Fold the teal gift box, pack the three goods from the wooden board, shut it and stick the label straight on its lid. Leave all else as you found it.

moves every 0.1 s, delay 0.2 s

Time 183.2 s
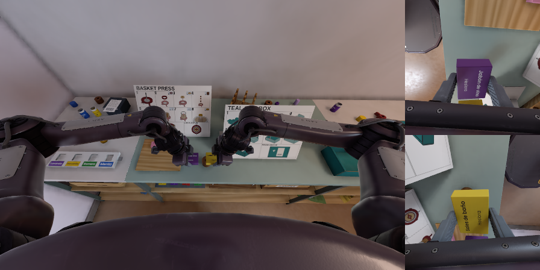C554 R515645316474596513500514401056e600568290 L487645317526596513500486599054e395567290 E500554

B498436500
B498434500
B498433500
B498432500
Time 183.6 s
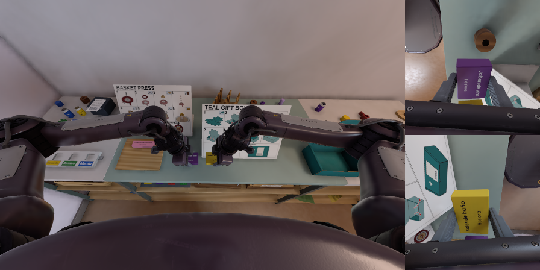C554 R515645316474596513500514401056e600568290 L487645317526596513500486599054e394567290 E500554

B498432500
B498432500
B498431501
B498431501
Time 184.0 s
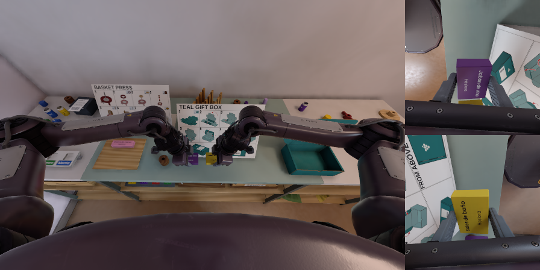C554 R514645316474596513500514401056e599568290 L487645317526596513500486599054e394567290 E500554

B498431500
B498431500
B497433500
B497434500
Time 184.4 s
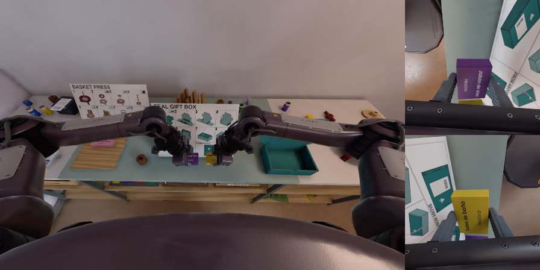C554 R514645316474596513500514401056e603568289 L487645317526596513500486599054e398567290 E500554

B498435500
B498436500
B498439500
B498441500
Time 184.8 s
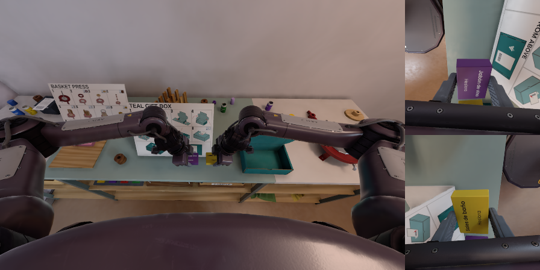C554 R514645316474596513500514401056e600568290 L487645317526596513500486599054e394567290 E500554

B499442501
B499445501
B498448500
B498450500
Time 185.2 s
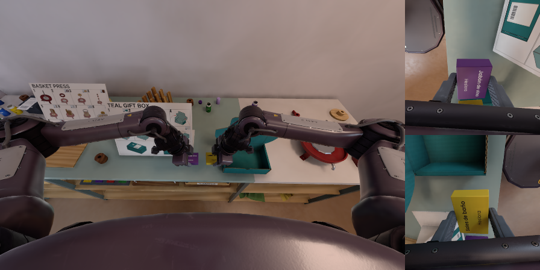C554 R514645316474596513500514401056e600568290 L487645317526596513500486599054e394567290 E500554

B499453500
B499457500
B498460500
B499464500
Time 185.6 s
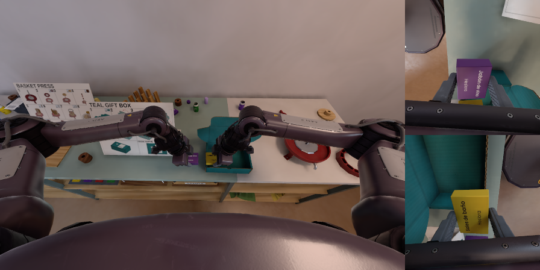C554 R514645316474596513500514401056e600568290 L486645317526596513500486599054e395567290 E500554

B499467500
B499471500
B499475500
B499479500
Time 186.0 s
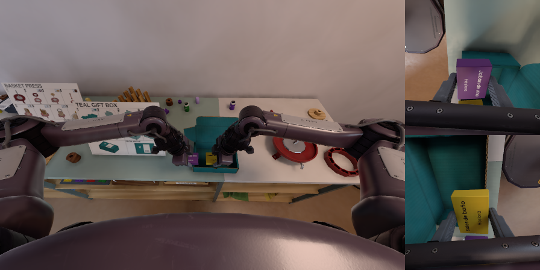C554 R514645316474596513500514401056e603568289 L486645317526596513500486599054e397567290 E500554

B499483500
B500487500
B500491500
B500495501
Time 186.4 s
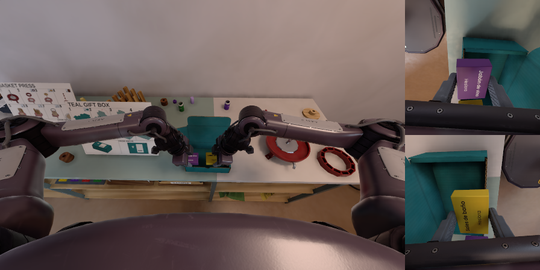C554 R514645316474596513500514401056e602568290 L486645317526596513500486599054e396567290 E500554

hold
hold
hold
hold
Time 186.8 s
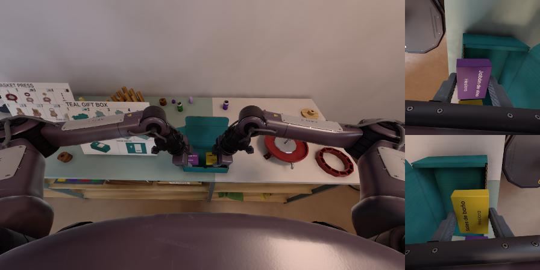C554 R514645316474596513500514401056e603568289 L487645317526596513500486599054e397567290 E500554

hold
R505508517500501500500 L504508517500501500500
R508517534500502500500 L507517535500502500500
R510521539500502500500 L509522541
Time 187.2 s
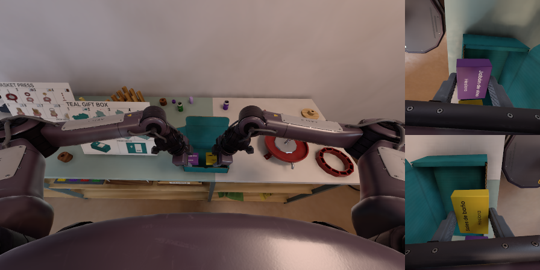C554 R515645317474596513500514401056e603568290 L487645318526596513501486599054e398567290 E500554

R508523534500502500500 L508524536500501500500
R505529519 L504528521501501500500
R502533506 L501533507
R500535499 L500536499e509514500
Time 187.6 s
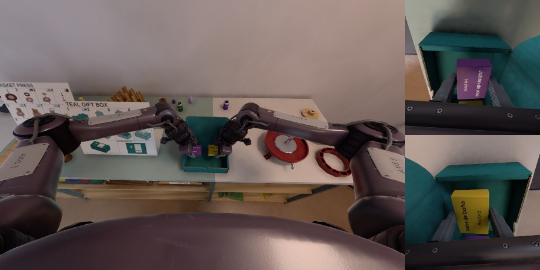C555 R518656333475596513497513401056e600571290 L490656334526596512503487599054e405571294 E500554

R500534498 L500534498
R500524499 L500524499
R500512500501501500505 L499513499500500500504
R500504499 L500504499
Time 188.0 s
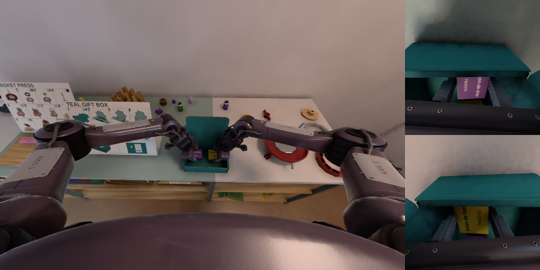C554 R519671334475596514497513401056e598578290 L490671335526596513503486599054e410577295 E500554

R500500498500500500500
hold
R500499499
hold
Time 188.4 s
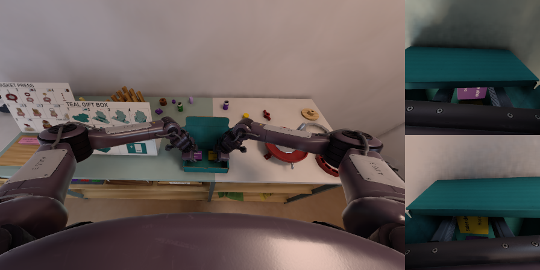C554 R519673334475596514496514401057e597580290 L490673335526596513503486599057e410578294 E500554

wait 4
R500499500 L499499500
hold
hold
hold
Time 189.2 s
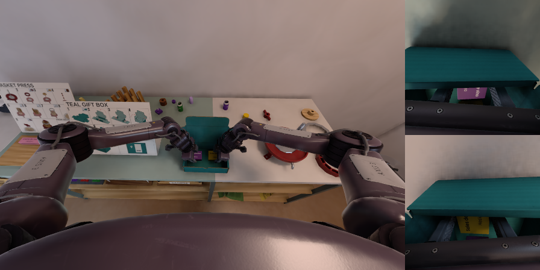C554 R519673334475596514496514401061e597580290 L490673335526596513503486599058e410578294 E500554

R500481498e502490503 L499481498
R499463497500500500465e506482504 L499464497500500500504
R499459493499500500500 L499459493499500500500
R498463487498499500500 L497462487498500500500
R496467478496499500500 L494467477496499500500
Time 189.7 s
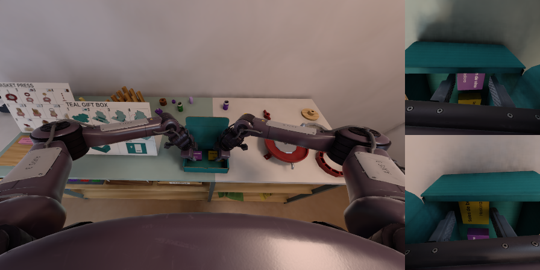C555 R518665334475596514496514401061e599575290 L490666335526596513503486599058e408575294 E500554

R493472467493498500500 L492473466493498500500
R492475462492498500500 L491475460492498501500e488489495
R492478464492498500500 L491477462492498501500e489490495
R496487477 L495486476e494494497
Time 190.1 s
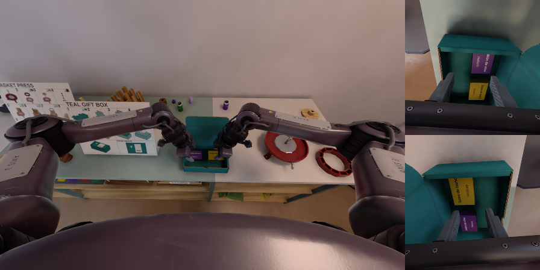C555 R517651324474596508498508400037e601570290 L488651325526596507502492600062e402570293 E500554

L499496491498500500500
R500499500499500500500 L500500499
hold
hold
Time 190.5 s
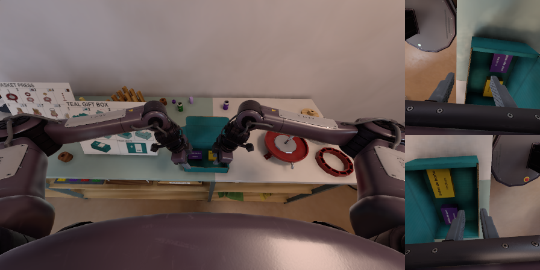C554 R515645315474597501500501400026e602569291 L486645315526597501500499600062e399567292 E500554

hold
B500502500
B500506500
R500500499 B500511500
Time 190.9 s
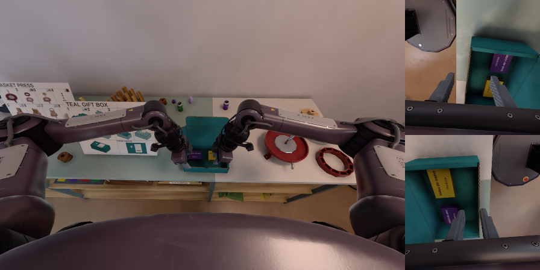C554 R515645315474597500500500400026e601569291 L486645315526597500500500600062e399567291 E500554

B501515500
B501519500
B501523500
B500528500
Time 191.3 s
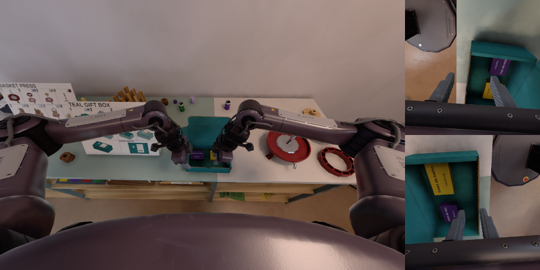C554 R515645315474597500500500400026e600569291 L485645315525597500500500600062e398567291 E500554

B501531500
B501535500
B501538500
B501542500
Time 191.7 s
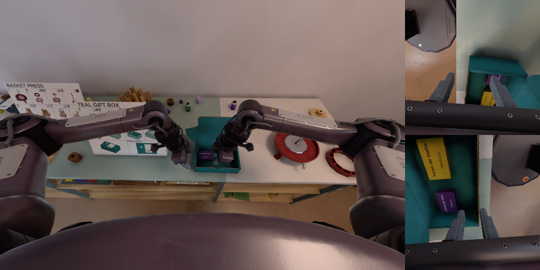C554 R515645315474597500500500400026e601569291 L485645315526597500500500600062e398567291 E500554

B501545500
B501549500
B501551500
B502554500
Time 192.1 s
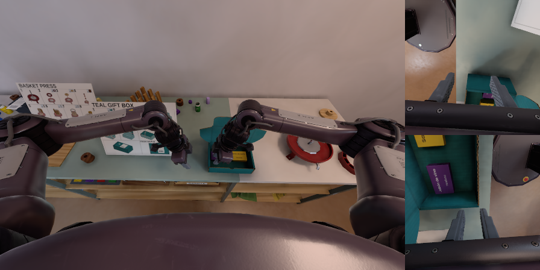C554 R515645315474597500500500400026e601569291 L485645315526597500500500600062e398567291 E500554

B502557500
B502559500
B501561500
B501563500
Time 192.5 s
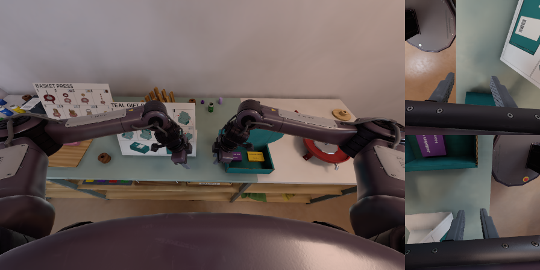C554 R515645315474597500500500400026e601569291 L485645315526597500500500600062e399567291 E500554

B502565500
B502566500
B502567500
B502568500
